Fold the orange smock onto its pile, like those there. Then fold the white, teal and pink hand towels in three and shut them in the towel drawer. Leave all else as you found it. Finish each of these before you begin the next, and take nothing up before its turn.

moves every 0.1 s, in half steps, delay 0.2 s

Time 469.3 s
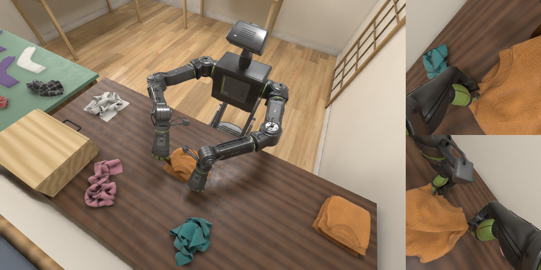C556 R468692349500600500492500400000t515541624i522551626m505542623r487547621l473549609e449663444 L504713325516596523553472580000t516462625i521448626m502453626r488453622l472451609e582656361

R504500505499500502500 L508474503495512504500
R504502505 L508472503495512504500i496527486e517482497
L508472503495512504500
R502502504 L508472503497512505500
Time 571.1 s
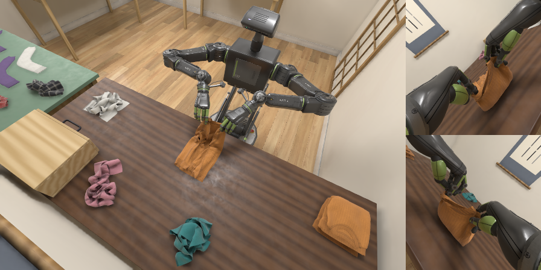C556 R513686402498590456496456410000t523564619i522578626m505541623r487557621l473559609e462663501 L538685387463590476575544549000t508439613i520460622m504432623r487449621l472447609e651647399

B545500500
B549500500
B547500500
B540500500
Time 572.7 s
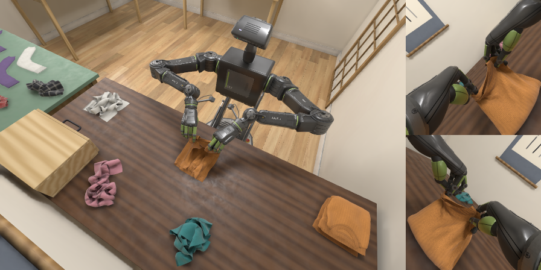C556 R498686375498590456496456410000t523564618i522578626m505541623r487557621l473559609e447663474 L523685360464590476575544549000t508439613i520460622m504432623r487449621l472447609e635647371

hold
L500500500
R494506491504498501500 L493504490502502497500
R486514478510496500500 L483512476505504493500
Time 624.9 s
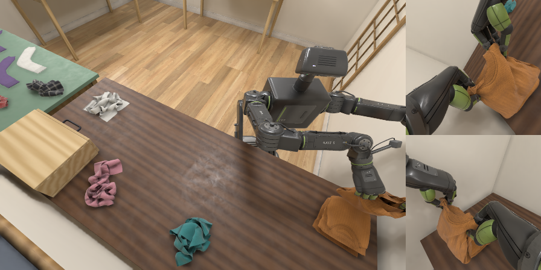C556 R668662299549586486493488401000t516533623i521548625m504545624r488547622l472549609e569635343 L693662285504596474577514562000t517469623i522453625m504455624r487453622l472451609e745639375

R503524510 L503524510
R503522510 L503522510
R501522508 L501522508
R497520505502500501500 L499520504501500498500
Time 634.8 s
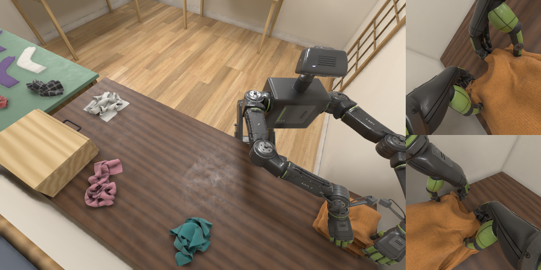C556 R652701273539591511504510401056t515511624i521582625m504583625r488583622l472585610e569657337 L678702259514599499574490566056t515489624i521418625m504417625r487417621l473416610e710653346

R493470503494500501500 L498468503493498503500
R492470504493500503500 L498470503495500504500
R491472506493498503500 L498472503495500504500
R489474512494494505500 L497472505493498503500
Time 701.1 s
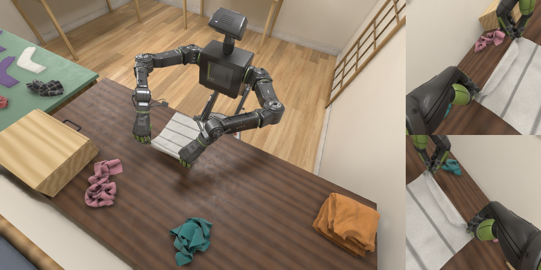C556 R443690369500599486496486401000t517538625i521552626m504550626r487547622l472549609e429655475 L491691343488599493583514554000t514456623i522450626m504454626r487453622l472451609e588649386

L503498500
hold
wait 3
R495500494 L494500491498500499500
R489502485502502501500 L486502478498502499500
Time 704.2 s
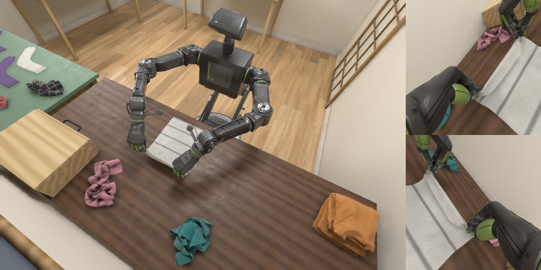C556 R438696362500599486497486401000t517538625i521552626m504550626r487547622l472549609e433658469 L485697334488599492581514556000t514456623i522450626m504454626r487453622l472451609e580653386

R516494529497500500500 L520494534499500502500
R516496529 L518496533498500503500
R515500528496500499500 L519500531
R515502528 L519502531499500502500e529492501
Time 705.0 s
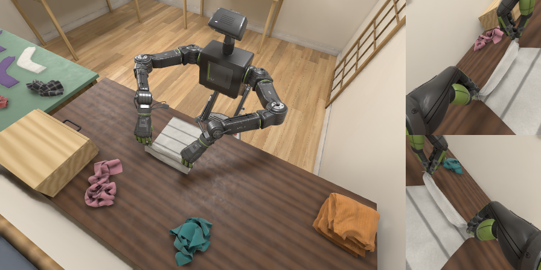C556 R444696372500598481497481402000t517538625i521552626m504551626r487547622l472549609e426658479 L492698346485598489581519555000t514456623i522450626m504454626r487453622l472451609e593650386

R515510528496500499500 L519512528498500503500
R513510527494500501500 L516512529498500503500
R514512525494500501500 L516512529498500503500
R514518525496500499500 L516518526497500505500
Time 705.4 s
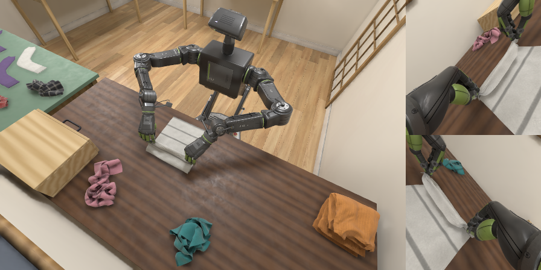C556 R447700377500597478497478403000t517538625i521552626m504551626r487547622l472549609e423660485 L496701353482597487580522555000t514456623i522450626m504454626r487453622l472451609e600652386

R513522524496500499500 L514520525497500505500
R513524524494500501500 L514524522497500505500
R514526525494498501500 L514526522497500505500
R513526524493500500500e492514521 L515526523498500506500e509516501
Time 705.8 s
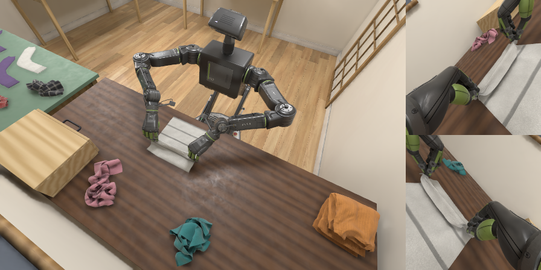C556 R449703382499597474497474403000t517538625i521552626m504551626r487547622l472549609e421663489 L498704357479597485580526555000t514456623i522450626m504454626r487453622l472451609e604654386

R512524521494500498500 L514524522497500505500e516522502
R508514516 L510514514e512518501
hold
hold
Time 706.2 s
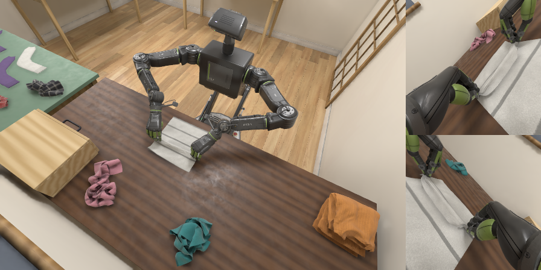C556 R452709386500595470497470405000t517538625i521552626m504551626r487547622l472549609e420666493 L501710362475595483579530554000t514456623i522450626m504454626r487453622l472451609e608659387

hold
hold
R502504504506500502500 L501506506505500493500
R503512507513500502500 L501512508509500487500
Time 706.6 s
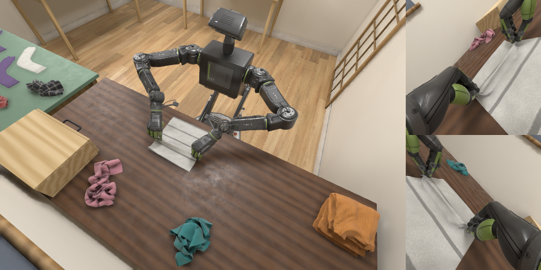C556 R452710387500595470497470405000t517538625i521552626m504551626r487547622l472549609e419666494 L501711362475595483579531554000t514456623i522450626m504454626r487453622l472451609e609660387

R503516507519500501500 L500516510510500485500
R503516507519500501500 L500514510510500485500
L503508507
R500502503
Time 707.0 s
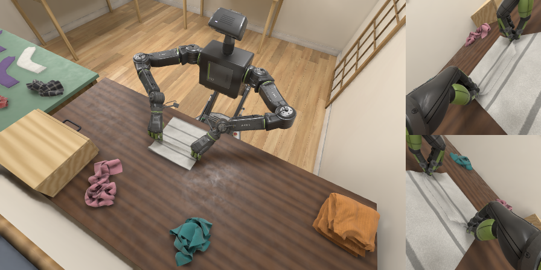C556 R453713388499598481497481402000t517538625i521552626m504550626r487547622l472549609e420665491 L502714364484598490581519556000t514456623i522450626m504454626r487453622l472451609e605657386

hold
R500498503
Rt504544475r500501500 Lt506465479i496525487m501511493r500499500
R502496504t502531485i498484493m501495496r499508501l498507501 L502498504t504477488i498514493m500500498r499492501l498493502
Rt499503497i500506500m500512499r499521502l498517502 L502496504t502504499i499493500m499483500r499479502l497483502
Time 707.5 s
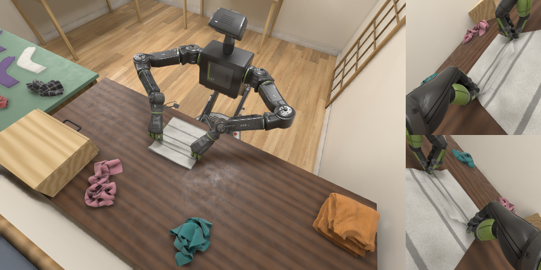C556 R453714389499598482498482402000t517538625i521552626m504551626r487547622l472549609e421665490 L502715365485598491581517556000t514456623i522450626m504454626r487453622l472451609e605657386

R504494505t499480500i501521500m500524500r498530501l499524501 L504494505t500529503i499476501m500477500r498470502l500472500
R504494505t500474500i503524499m500521500r501520500l502523499 L504494505t499535504i496474500m500472501r501480500
R504494505i502521499m500516500r502508498 L503494507m501482500r502492498
R504494505t499490500i501509499m500507499r502504498l502508498 L501492506t500512500i498491499r502496498l501494499
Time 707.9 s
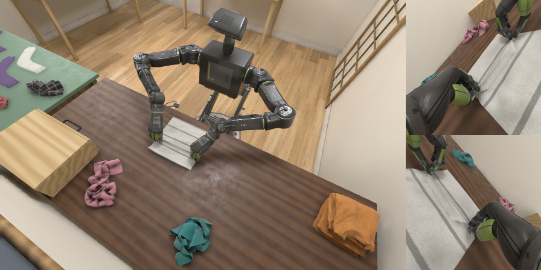C556 R453714389499598482497482402005t516539623i519558626m504560625r486565624l470564611e420664491 L502715365485598491581517556000t515457622i524444626m503441625r486435624l470436611e605657386

R504494505i501502500 L504492505t500503500m500498499
R504494505t500501500l500501500 L504494505
Ri500499500
hold
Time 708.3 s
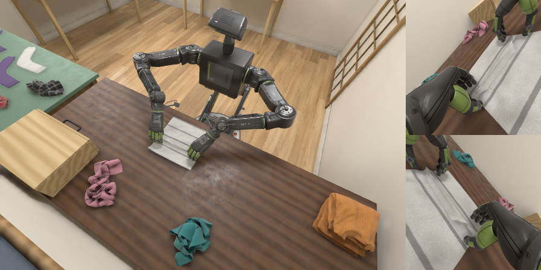C556 R454713390499598482497482402046t515516625i521577625m504577625r488577621l473579609e420664491 L503714366485598491581517556046t515484624i521424625m504423625r488423622l472421609e606657386

hold
R505482511504498501500 L503484510502498497500
R508468520508498499500 L507468517502498494500
R509462526508498499500 L510464524502498494500
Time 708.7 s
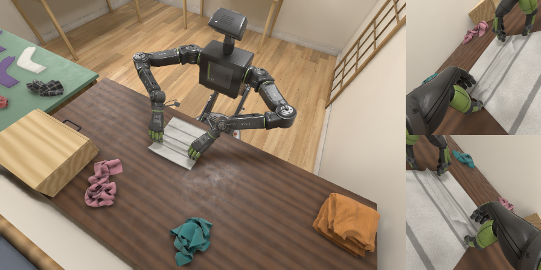C556 R454712391499598483498483402045t515517624i521577625m504577625r488577621l472579609e420664491 L503713366486599491581517556046t515484625i521423625m504423625r488423622l472421609e606657386

R510470531508498499500 L513470527505498493500
R513480537506498499500 L516480533503498495500e507476505
R519488543504498501500 L519488538502500497500e514484505
R522494548504500501500 L523496546502500497500e514492505
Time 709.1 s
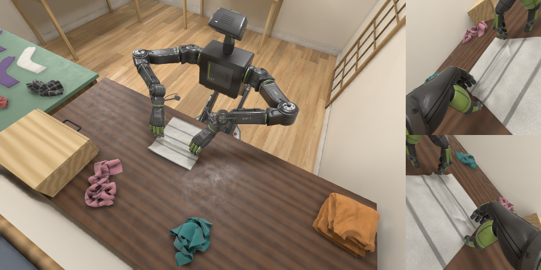C556 R456706397500599488499488401045t515517624i521577625m504577625r488577621l472579609e420660494 L505707371490599493581512558046t515484625i521423625m504423625r488423622l472421609e606652387

R526500550 L526500550502500497500
R524502552503500500500 L526502550502500497500
R524502552506500499500 L523502551502500497500
R524502552e496494522 L524502552503500495500
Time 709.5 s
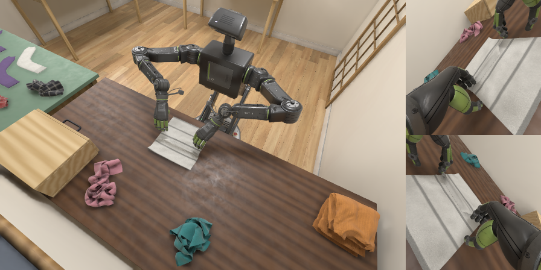C556 R461705408500600491499491400045t515517624i521577625m504577625r488577621l472579609e418659501 L511706383493600495581509558046t515484625i521423625m504423625r488423622l472421609e610650388

R524500552504500501500e496494522 L526502550
R526500553504500501500e498496520 L526500550502500497500
R524502549e499500519 L525502547502500497500
R515498530503500500500e498498513 L516500529
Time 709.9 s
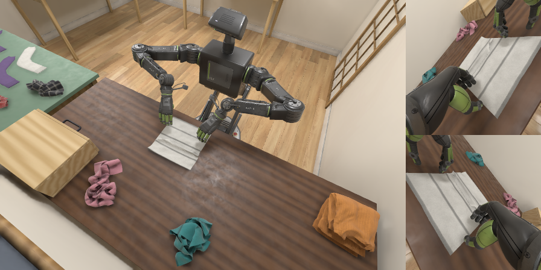C556 R466706420500600494499494400045t515517624i521577625m504577625r488577621l472579609e417659506 L516707394495600497581506558046t515484625i521423625m504423625r488423622l472421609e612649389

Re500496503 L505500511
hold
hold
hold
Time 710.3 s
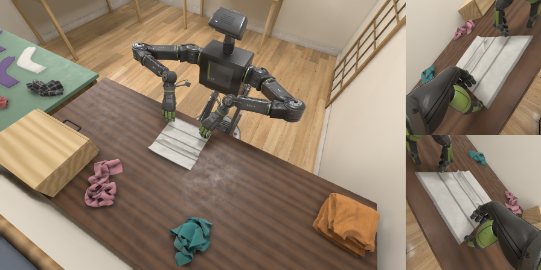C556 R468706423500600495499495400045t515517624i521577625m504577625r488577621l472579609e417658507 L518707397496600497581505558046t515484625i521423625m504423625r488423622l472421609e613649389

L502498501
R499498484500502500500
R497500453500508500500
R493500431500512500500
R492500425500512500500
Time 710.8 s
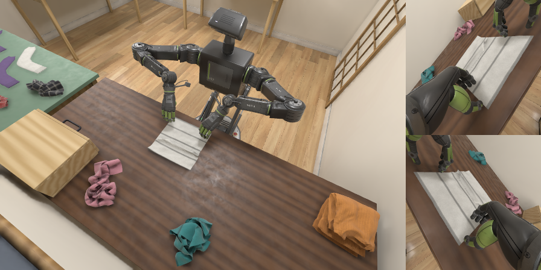C556 R468706422500600495499495400045t515517624i521577625m504577625r488577621l472579609e417658506 L518707397496600497581505558046t515484625i521423625m504423625r488423622l472421609e613649389

R492498425500512500500
R492498425500512500500
R491498430500514500500e524496439
R491502434499514502500e524494446
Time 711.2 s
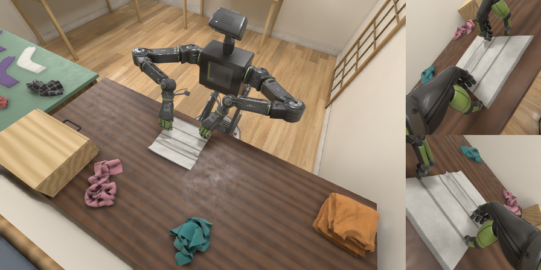C556 R466706404500600497489497401045t515517624i521577625m504577625r488577621l472579609e421658489 L518707397496600497581505558046t515484625i521423625m504423625r488423622l472421609e613649389

R492504443499510502500
R493510458
R494512471
R496516482
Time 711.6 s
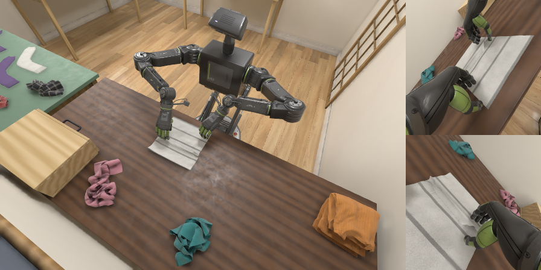C556 R464707390500600497480497402045t515517624i521577625m504577625r488577621l472579609e426658479 L518707397496600497581505558046t515484625i521423625m504423625r488423622l472421609e613649389

R497518488
R497516493
R500516497
R502516501
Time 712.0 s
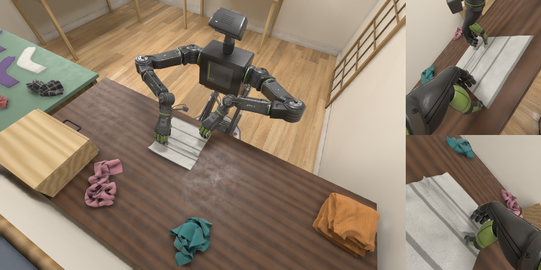C556 R463711386500600497480497402045t515517624i521577625m504577625r488577621l472579609e427660477 L518707397496600497581505558046t515484625i521423625m504423625r488423622l472421609e613649389

R500512503
hold
hold
hold
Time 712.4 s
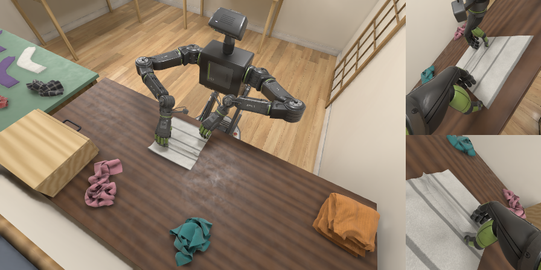C556 R463715386500600497480497402045t515517624i521577625m504577625r488577621l472579609e427662477 L518707397496600497581505558046t515484625i521423625m504423625r488423622l472421609e613649389

Rt500505500i500495500m500495500r500495500l500496500
hold
Rt500505500i500495500r500495500l500496500
Rt500504500i500495500m500495500r500495500l500495500
Rt500504500i500495500r500495500l500495500
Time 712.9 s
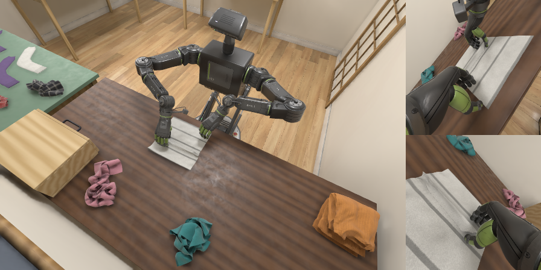C556 R463715386499600497480497402037t515521624i521573625m504573625r488573621l472576609e427662477 L518707397496600497581505558046t515484625i521423625m504423625r488423622l472421609e613649389

Rt500504500i500495500m500496500r500495500l500495500
Rt500504500i500495500m500495500r500495500l500495500
Rt500504500i500495500r500495500l500495500
Rt500504500i500495500m500495500r500495500l500495500
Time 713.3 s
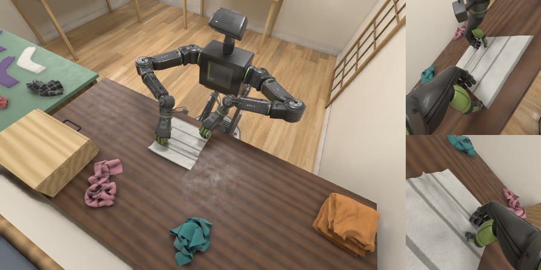C556 R463715386499600497480497402028t515525624i521567625m504568625r488567621l472570609e427662477 L518707397496600497581505558046t515484625i521423625m504423625r488423622l472421609e613649389

Rt500505500i500495500m500495500r500495500l500494500
Rt500505500i500495500m500495500r500495500l501494500
Rt500505500i500495500m500495500r500495500l501494500
Rt500505500i500495500m500495500r500495500l500494500
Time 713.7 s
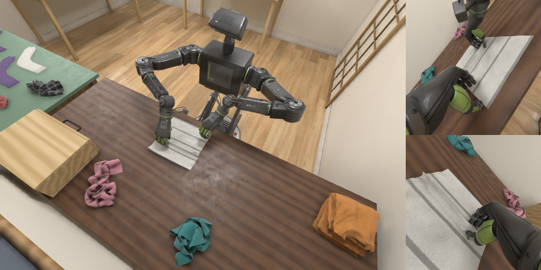C556 R463715386499600497480497402017t515530624i521561625m504562625r488561621l472564609e427662477 L518707397496600497581505558046t515484625i521423625m504423625r488423622l472421609e613649389

Rt500505500i500494500m500495500r500495500l500495500
Rt500505500i500494500m500495500r500495500l500494500
Rt500505500i500494500m500495500r500495500l500494500
Rt499505500i500494499m500495500r500495500l500494500
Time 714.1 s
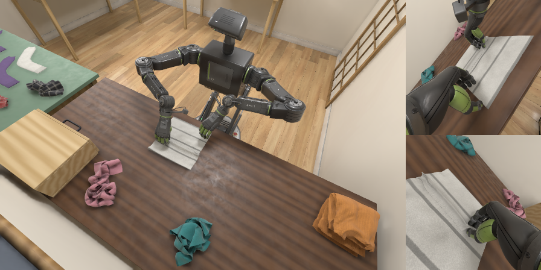C556 R463715386499600497480497402005t516535625i521555626m504556625r488555622l472557609e427662477 L518707397496600497581505558046t515484625i521423625m504423625r488423622l472421609e613649389

Rt499506500i500493498m500495500r500495500l500495500
Rt499508499m500494499r500495500
Rt500511496i499493497m500497498
Rt503528488i497484493m501492495
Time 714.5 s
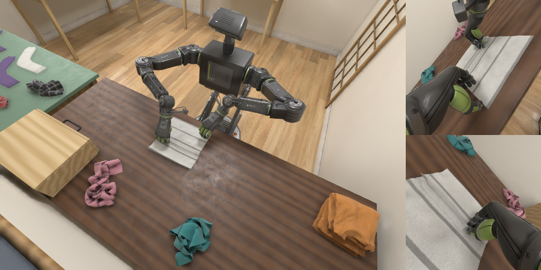C556 R463714386499600497480497402000t515537626i522552626m503552626r488549622l472549610e427662477 L518707397496600497581505558046t515484625i521423625m504423625r488423622l472421609e613649389

Rt505542477i496476488m502488493
Rt507546473i498472486m502486492
Rm501486493
hold
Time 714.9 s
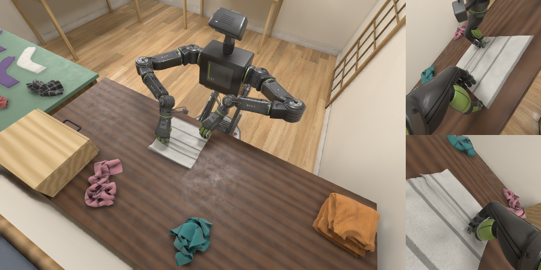C556 R463715386499600497480497402000t515538625i519552626m506552626r488547622l472549610e427662477 L518707397496600497581505558046t515484625i521423625m504423625r488423622l472421609e613649389

Ri497473486m503487493
hold
Rm504487493
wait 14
R500486500494500501500
R500474500488500503500
R498466499483500503500
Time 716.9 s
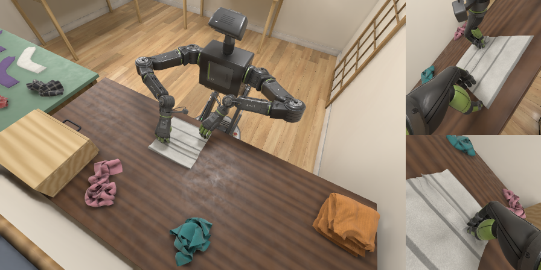C556 R463714386499600496480496402000t515539625i522552626m501551626r488547622l472549610e427662478 L518707397496600497581505558046t515484625i521423625m504423625r488423622l472421609e613649389

R498466499483500503500
R498468499485500504500e495492511
R498468499486500502500e496490509
R498468499486500502500e496494509
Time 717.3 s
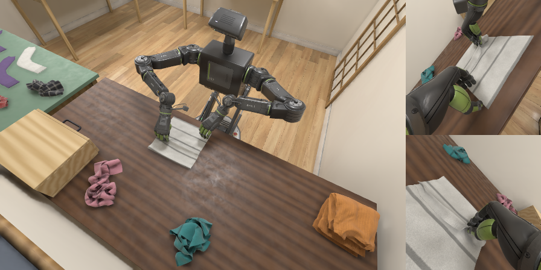C556 R462709385497599486481486403000t515539625i522552626m501551626r488547622l472549610e425661480 L518707397496600497581505558046t515484625i521423625m504423625r488423622l472421609e613649389

R497470500486502502500e495498511
R499482502e496496509
R500492500496500502500i496473486
hold
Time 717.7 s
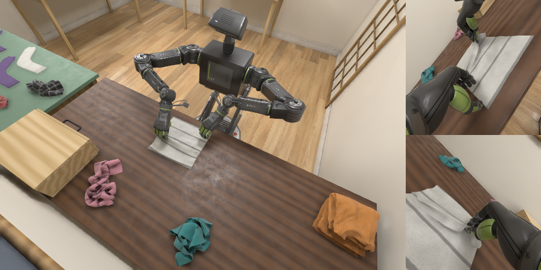C556 R461702384495597475480475405000t515539625i522552626m501551626r488547622l472549610e424659483 L518707397496600497581505558046t515484625i521423625m504423625r488423622l472421609e613649389

hold
hold
R500498503
R500500503
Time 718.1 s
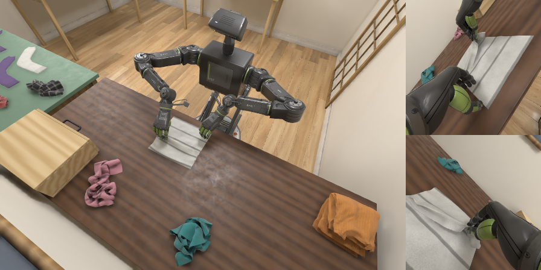C556 R462702384495597475481474405000t515539625i522551626m501551626r488547622l472549610e424659483 L518707397496600497581505558046t515484625i521423625m504423625r488423622l472421609e613649389

R501506506
R503516507
R504520508
R503518507500500497500
R501510506
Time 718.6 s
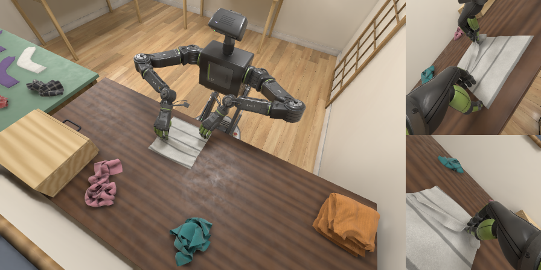C556 R462705385495597475481474405000t515539625i522551626m501551626r488547622l472549610e424661483 L518707397496600497581505558046t515484625i521423625m504423625r488423622l472421609e613649389

R500500503500500500500
hold
hold
R502496504t506545474r500501500
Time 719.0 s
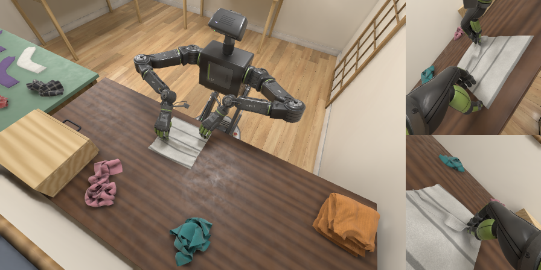C556 R462706385495597475481474405000t515539625i522551626m501551626r488547622l472549610e423662483 L518707397496600497581505558046t515484625i521423625m504423625r488423622l472421609e613649389

R504494508t504531484i498485493m503495496r499508501l498506501
R505492511t501502497i499507500m502513500r499521502l498516501
R506492509t500481499i500522500m502522500r498530502l500528500
R504494508t500476500i497525500m501524500r500523500
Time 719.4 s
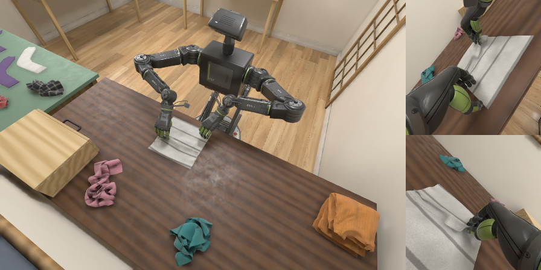C556 R463706387495597475481474405000t515539625i525552626m503555626r487554623l471554610e423662484 L518707397496600497581505558046t515484625i521423625m504423625r488423622l472421609e613649389

R504494508t500475501i498521499m501517500r501510498l502514499
R504494508t500489500i498509499m501507499r501504498l502506499
R504494508t500498500l501503499
R503496507m500499500
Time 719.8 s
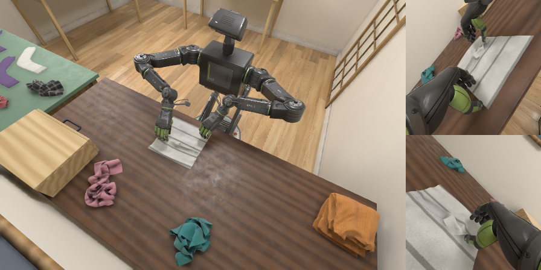C556 R463705388495597475481474405046t515516624i521577625m504578626r487576622l472578610e423661484 L518707397496600497581505558046t515484625i521423625m504423625r488423622l472421609e613649389

hold
hold
R505492521504496501500
R511488540508492499500
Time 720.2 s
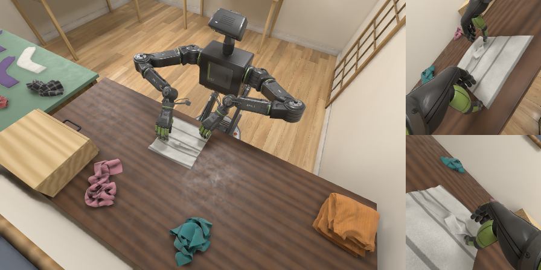C556 R464704389495597475481474405045t515517624i521577625m504577625r487578622l472580609e423661485 L518707397496600497581505558046t515484625i521423625m504423625r488423622l472421609e613649389

R511486550511492498500
R510490551511490498500
R510496551511490498500e490484532
R507504552510492500500
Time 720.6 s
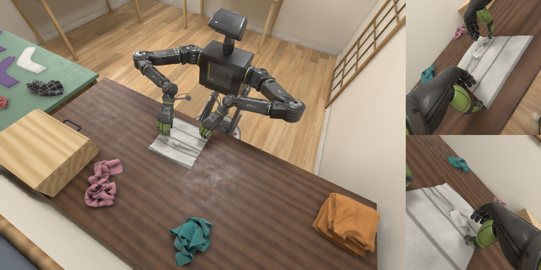C556 R466702397497598481485480403045t515517624i521577625m504577625r487578622l472580609e421659489 L518707397496600497581505558046t515484625i521423625m504423625r488423622l472421609e613649389

R505510555508492499500
R502512556508492499500
R502512556508492499500
R505512555508492499500
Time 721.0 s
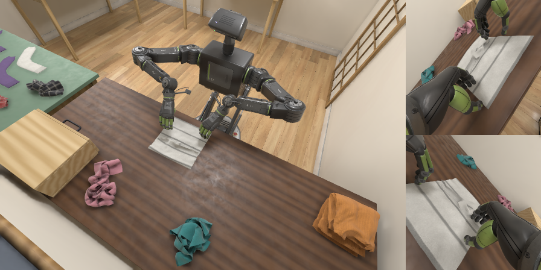C556 R467704410499599488492488401045t515517624i521577625m504577625r487578622l472580609e418658498 L518707397496600497581505558046t515484625i521423625m504423625r488423622l472421609e613649389

R505514555508492499500
R503512551507492500500
R501508533
R502502511503498500500
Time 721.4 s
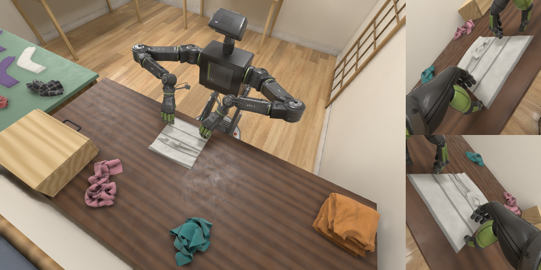C556 R467707420500600493498493400045t515517624i521577625m504577625r487578622l472580609e417659505 L518707397496600497581505558046t515484625i521423625m504423625r488423622l472421609e613649389

hold
hold
hold
hold
